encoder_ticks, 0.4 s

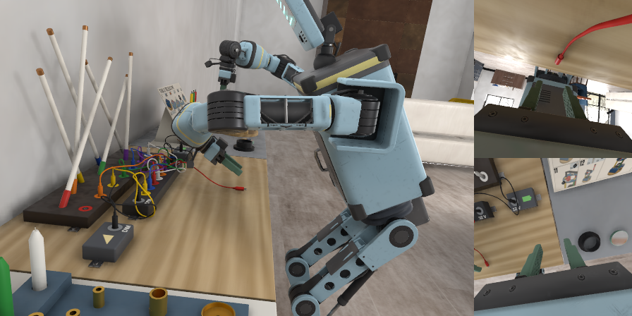R joints 152 64 -106 108 -76 95 -137, 477 -351 249, 10 0 -99, 0 -100 0, 43. L joints 118 19 -109 86 142 -94 63, 364 68 74, -82 -6 -57, 7 -100 0, 41. Torso joints 380. Base. Camera 327 1158 421, 4 -96 -27, -99 -6 9
3781,2775,843,3276,1185,3127,486,43,3391,2265,806,3023,3658,981,2768,41,380,0,0,2048

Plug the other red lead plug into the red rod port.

3780,2775,844,3276,1185,3127,486,43,3384,2260,805,3017,3652,980,2762,41,380,0,0,2048
